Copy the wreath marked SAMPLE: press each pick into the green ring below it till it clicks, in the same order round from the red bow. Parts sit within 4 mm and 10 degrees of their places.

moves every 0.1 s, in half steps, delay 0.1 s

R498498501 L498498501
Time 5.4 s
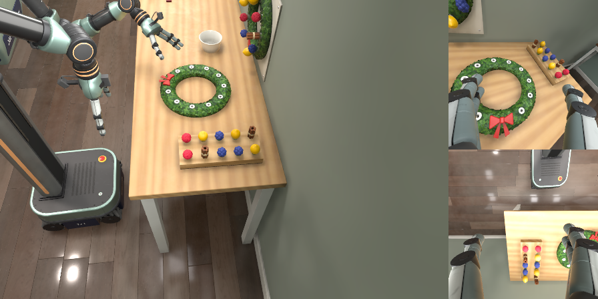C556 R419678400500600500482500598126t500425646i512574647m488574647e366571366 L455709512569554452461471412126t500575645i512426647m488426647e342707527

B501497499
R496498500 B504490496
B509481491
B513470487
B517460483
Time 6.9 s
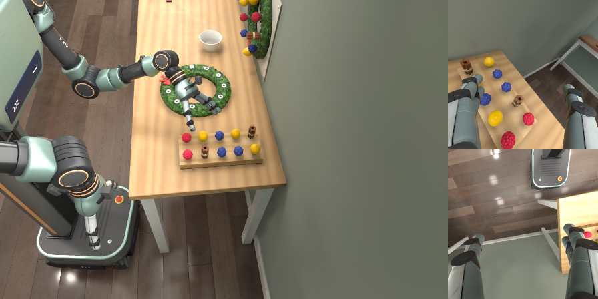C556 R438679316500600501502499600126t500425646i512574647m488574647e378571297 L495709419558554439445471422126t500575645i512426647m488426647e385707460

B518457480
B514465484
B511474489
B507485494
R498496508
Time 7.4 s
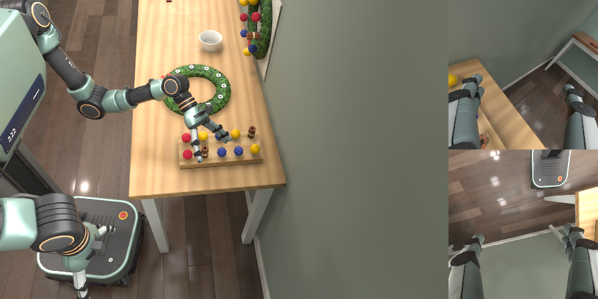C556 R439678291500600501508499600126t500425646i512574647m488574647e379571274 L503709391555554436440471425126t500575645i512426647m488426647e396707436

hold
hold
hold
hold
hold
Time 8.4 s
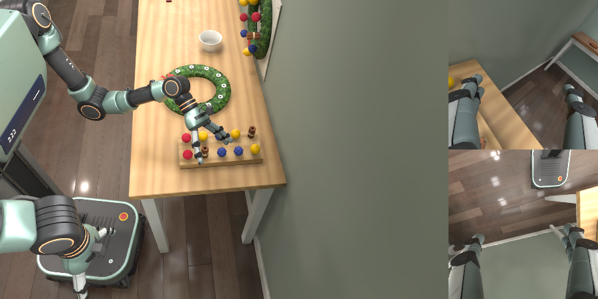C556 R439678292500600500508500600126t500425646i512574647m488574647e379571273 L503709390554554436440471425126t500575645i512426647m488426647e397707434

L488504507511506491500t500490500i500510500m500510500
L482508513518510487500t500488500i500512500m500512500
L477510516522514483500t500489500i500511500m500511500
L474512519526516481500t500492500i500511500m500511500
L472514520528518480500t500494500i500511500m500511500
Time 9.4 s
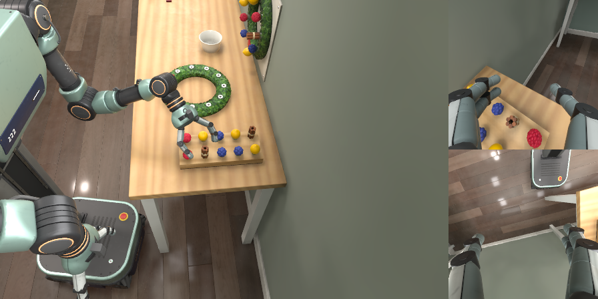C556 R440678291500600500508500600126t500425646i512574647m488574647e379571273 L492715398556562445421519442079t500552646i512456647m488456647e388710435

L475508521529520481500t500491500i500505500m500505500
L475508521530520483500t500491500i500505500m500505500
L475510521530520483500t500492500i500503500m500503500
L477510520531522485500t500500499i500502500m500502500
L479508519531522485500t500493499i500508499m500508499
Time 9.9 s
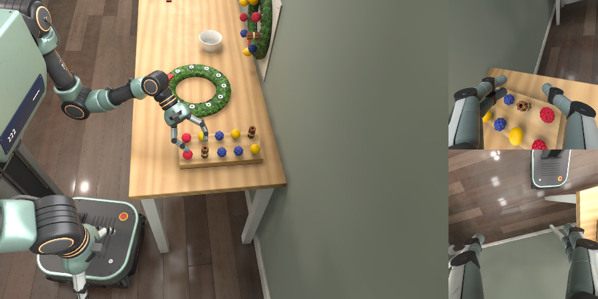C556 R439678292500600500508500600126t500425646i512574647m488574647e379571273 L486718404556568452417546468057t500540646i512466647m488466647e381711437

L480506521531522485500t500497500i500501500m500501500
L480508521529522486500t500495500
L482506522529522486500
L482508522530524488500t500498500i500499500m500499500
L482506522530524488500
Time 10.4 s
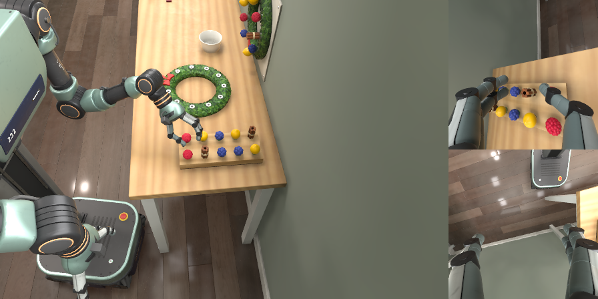C556 R439678292500600500508500600126t500425646i512574647m488574647e379571273 L481720409556572460421561500050t500535646i512467647m488467647e376712439

L484506521531524489500
L487508521531524489500
L489506520529524490500
L489506520529524490500
L491506521529526490500
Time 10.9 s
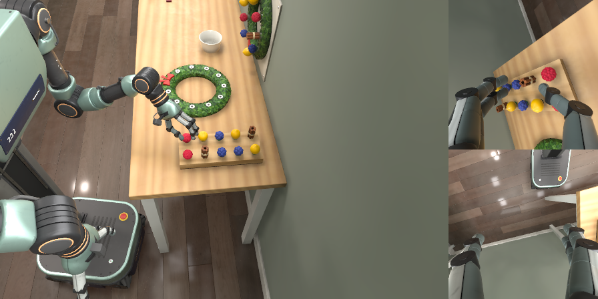C556 R440678292500600500508500600126t500425646i512574647m488574647e379571273 L478722414555576467429564530050t500534646i512467647m488467647e375712439

L493508520530526492500
L494508522530524492500
L495506519528524493500
L496506521529526495500
L497506520529526495500
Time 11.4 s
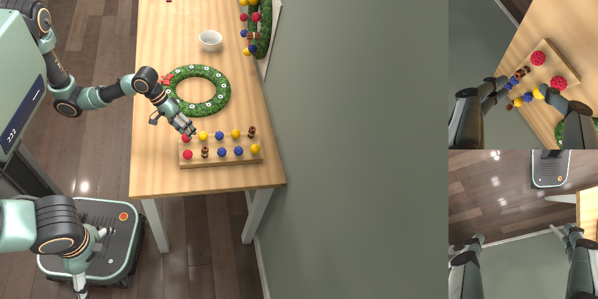C556 R439678292500600500508500600126t500425646i512574647m488574647e379571273 L477725420554581476446555564050t500534646i512467647m488467647e374712440

L498506522529526495500
L500506521529528498500
L500506521529528498500
L503506521529528498500
L501506522529526498500
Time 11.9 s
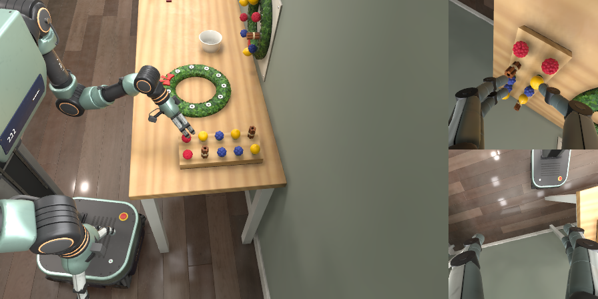C556 R440678292500600500508500600126t500425646i512574647m488574647e379571273 L477727425551584484467536587050t500534646i512467647m488467647e376712441

L503506521529526498500
L503506521530528499500
L503504521529528502500
L503504521526526501500
L504504519523524501500
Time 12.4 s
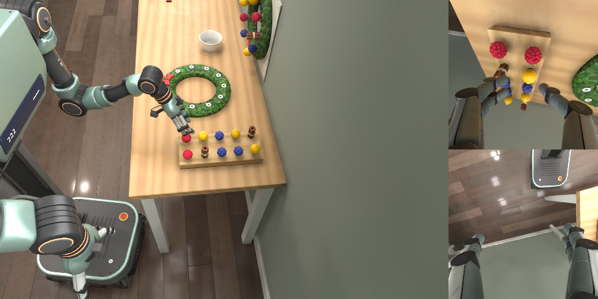C556 R439678292500600500508500600126t500425646i512574647m488574647e379571273 L479729430549587493488514598050t500534646i512467647m488467647e378712441

L503504517520522503500
L502500512514516501500
L500498509510510501500
hold
hold
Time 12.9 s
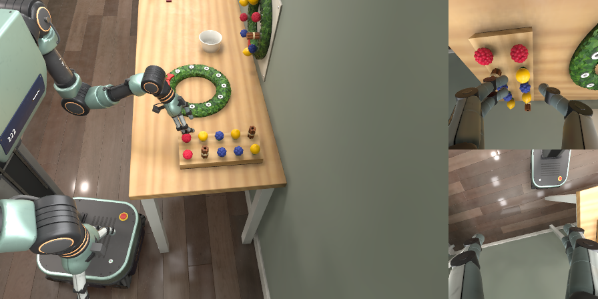C556 R440678292500600500508500600126t500425646i512574647m488574647e379571273 L479730434547588498503500600050t500534646i512467647m488467647e380711442

L498500501
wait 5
L497496502
hold
L497498502
hold
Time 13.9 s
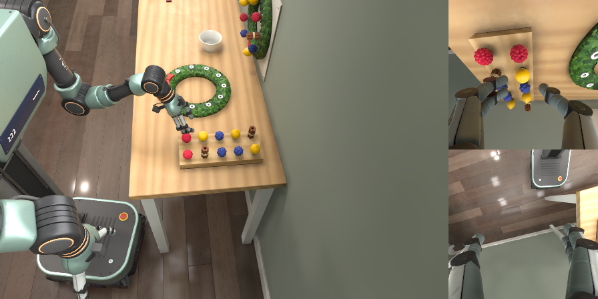C556 R440678292500600500508500600126t500425646i512574647m488574647e379571273 L479729434547588498503500600050t500534646i512467647m488467647e380711442

hold
L514506501
L532514500
L548530500502500499500
L556542501
L541552500
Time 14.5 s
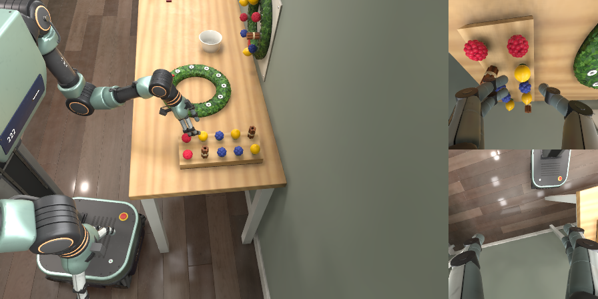C556 R439678292500600500508500600126t500425646i512574647m488574647e379571273 L487734433547588499503500600050t500534646i512467647m488467647e384711442

L522554502
L507546501
L500532500
L498514501
L497504502
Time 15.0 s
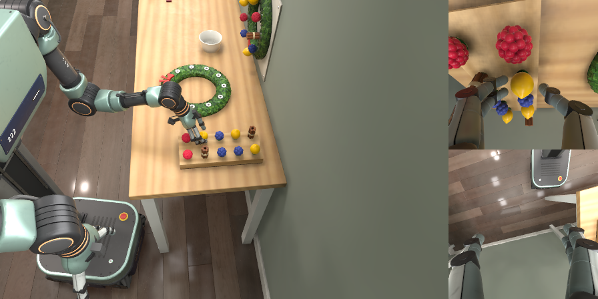C556 R439678292500600500508500600126t500425646i512574647m488574647e379571273 L492746433547588499503500600050t500534646i512467647m488467647e387710441

hold
hold
L498500501t500496500i500505500m500505500
Lt500495500
L498500501t500495500i500506500m500506500
Lt500495500i500506500m500506500
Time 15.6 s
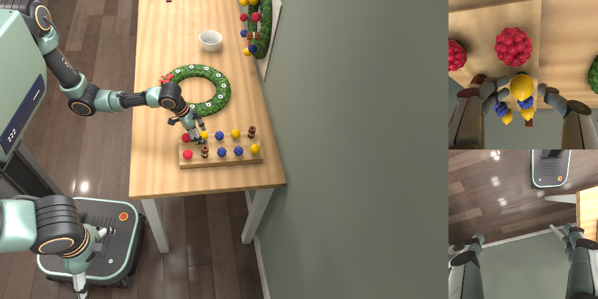C556 R440678292500600500508500600126t500425646i512574647m488574647e379571273 L492746433547588499503500600044t500531646i512470647m488470647e386710441

Lt500495500i500506500m500506500
Lt500495500i500506500m500506500
Lt500499500i500501500m500506500
Lt500494498i500505498m500504498
L498488501t500482494i500514496m500512496
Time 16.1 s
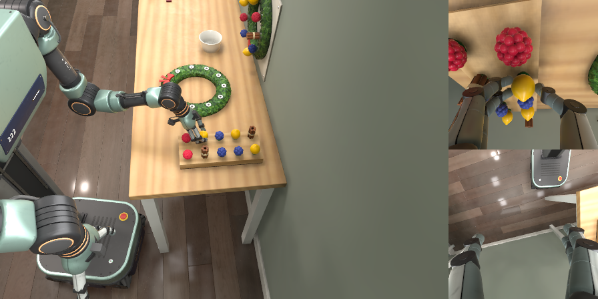C556 R440678292500600500508500600126t500425646i512574647m488574647e379571273 L492746433547588499503500600034t500527646i512476647m488477647e386710441

L498478501t500477491i500517494m500516494
L498462501
L498456501t500479492i500517494m500516494
L498454501i500518494
L498466501
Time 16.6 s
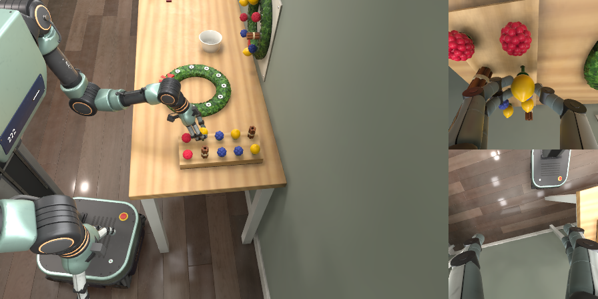C556 R440678292500600500508500600126t500425646i512574647m488574647e379571273 L492740433547588499503500600030t500524645i512477647m488478646e388710441

L498480501
hold
hold
hold
L498482501
L498462504500498500500
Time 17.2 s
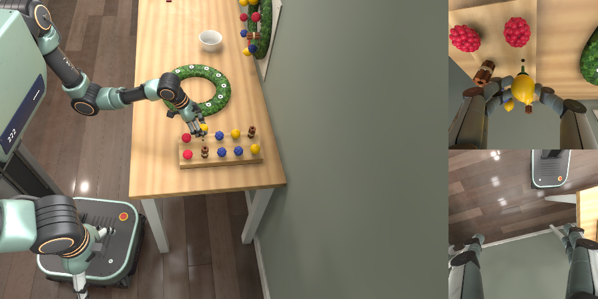C556 R440678292500600500508500600126t500425646i512574647m488574647e379571273 L492735433547588499503500600030t500524645i512477647m488478646e389710441

L493440508500490500500
L488430519500482500500
L476440534500472500500
L466462549500464500500t500477491i500520493m500518494
L458482560500460500500
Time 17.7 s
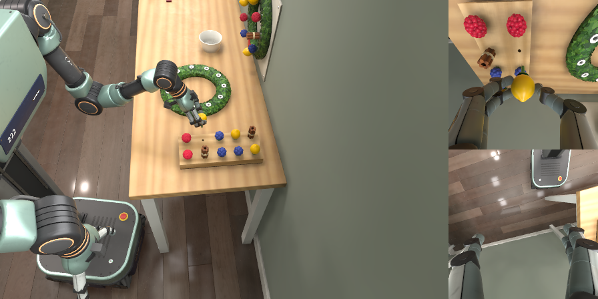C556 R440678291500600500508500600126t500425646i512574647m488574647e379571273 L489722437547588504491500600030t500524645i512477647m488478646e392709442

L458494563500460500500
L457500566500458500500
L459502565500458500500
L458504563500460500500
L458506563500460500500
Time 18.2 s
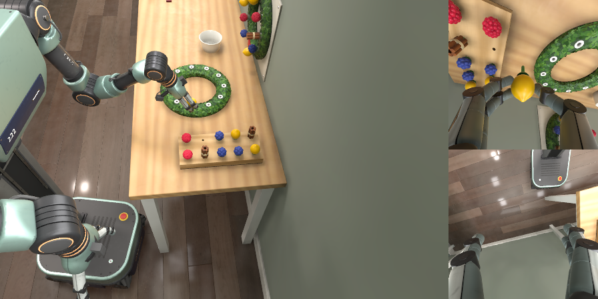C556 R439678292500600500508500600126t500425646i512574647m488574647e379571273 L478720455542588522453500588030t500524645i512477646m488478646e385709456

L458508563500460500500
L459508562500460500500
L459510562501458502500
L460512564501458502500
L459514565500458500500
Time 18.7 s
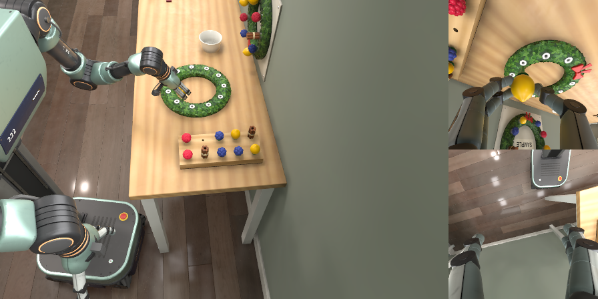C556 R439678292500600500508500600126t500425646i512574647m488574647e379571273 L468722470532588535427500568030t500524645i512477646m488478646e381706469

L459512562500460500500
L459514562500466500500
L464514557500474500500
L468512546498484501500
L477508532498492501500
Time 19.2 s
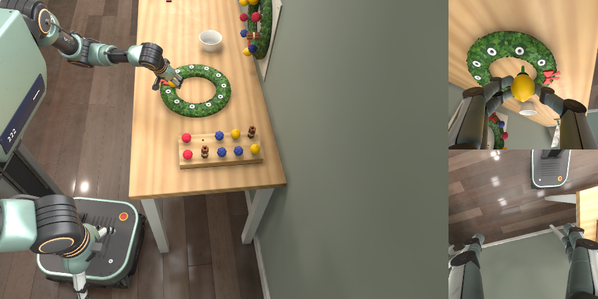C556 R440678292500600500508500600126t500425646i512574647m488574647e379571273 L458726486520588544409500541030t500524645i512477646m488478646e375696489

L487502517
L494500506
hold
hold
hold
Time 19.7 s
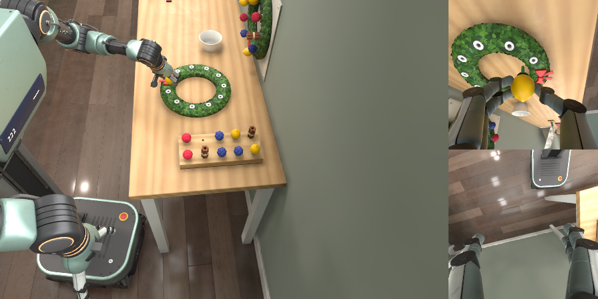C556 R440678292500600500508500600126t500425646i512574647m488574647e379571273 L455728491518588544408500538030t500524645i512477646m488478646e373689496

L498498501
hold
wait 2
L491506512
L482516524498500501500
L473526534
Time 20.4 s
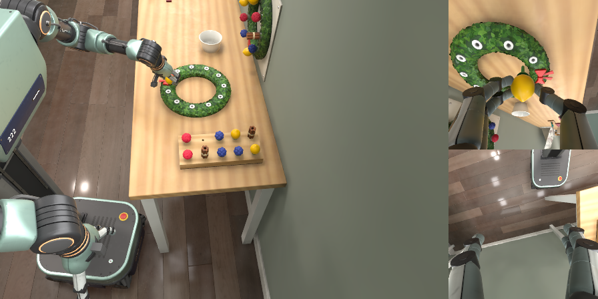C556 R440678292500600500508500600126t500425646i512574647m488574647e379571273 L453730493517588543408499538030t500524645i512477647m488478646e371685500

L476530534499498503500
L483530523
L493530508
L497526499
L498522497
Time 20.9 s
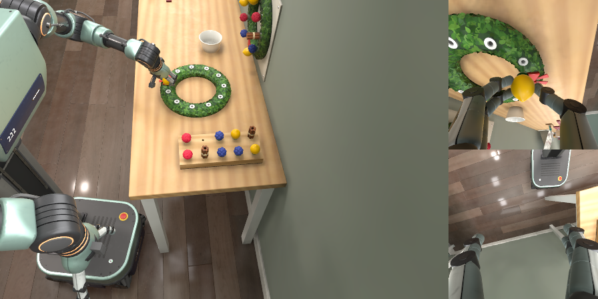C556 R439678292500600500508500600126t500425646i512574647m488574647e379571273 L450737498516589543407498537030t500524645i512477646m488478646e368681504

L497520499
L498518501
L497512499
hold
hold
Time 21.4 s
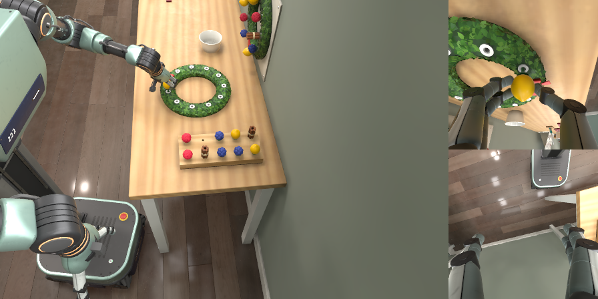C556 R440678292500600500508500600126t500425646i512574647m488574647e379571273 L450742498516589543407498537030t500524645i512477647m488478646e366686499

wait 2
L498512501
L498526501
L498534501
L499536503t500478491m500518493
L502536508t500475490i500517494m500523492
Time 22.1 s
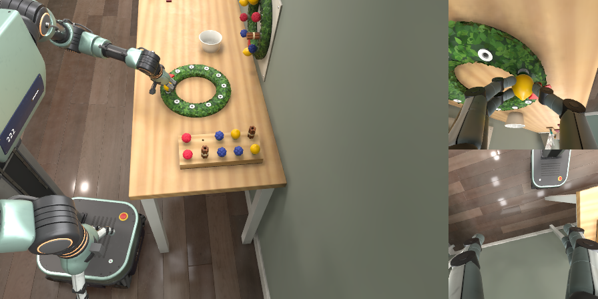C556 R439678291500600501508499600126t500425646i512574647m488574647e379571273 L450745497516589543407499537026t500523644i512483645m488476646e365690495

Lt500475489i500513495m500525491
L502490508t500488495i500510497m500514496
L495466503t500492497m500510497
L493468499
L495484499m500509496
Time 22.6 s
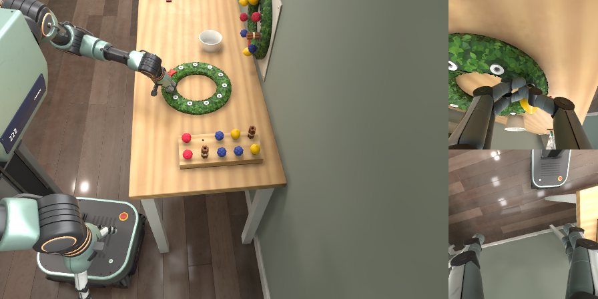C556 R440678292500600500508500600126t500425646i512574647m488574647e379571273 L451747498516589543407498537000t500501637i512496641m488495642e365690496

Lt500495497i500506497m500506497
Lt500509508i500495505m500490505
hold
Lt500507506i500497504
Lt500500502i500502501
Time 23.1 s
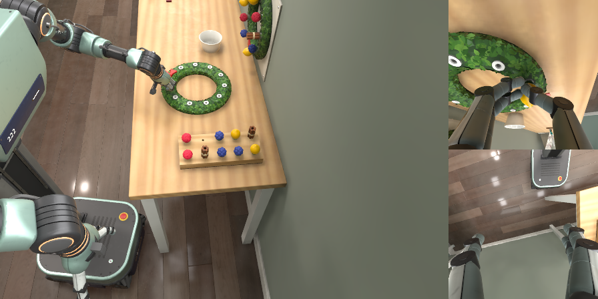C556 R440678292500600500508500600126t500425646i512574647m488574647e379571273 L450745498516589543407498537001t500508644i512492646m488488646e365689497

Lt500502501i500498500m500500501
L497488502t500515500i500487500m500493500
L498472501t500524500i500478500m500485500
L499450498t500524500i500478501m500481500
L499430498t500514500i500485500m500486500
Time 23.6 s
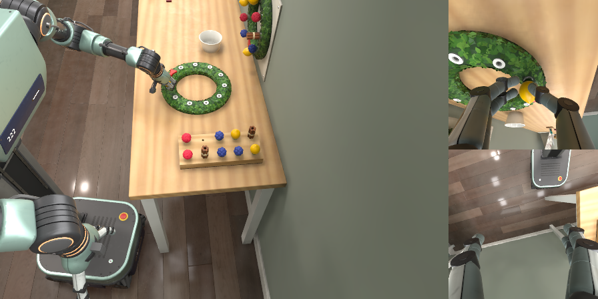C556 R439678292500600500508500600126t500425646i512574647m488574647e379571273 L450743498516589543407498537022t500521646i512482646m488481647e366687499

L504414491500508500500t500505500
L511406480500520500500
L524426461500530500500
L536456445500534500500
L545484433500536500500
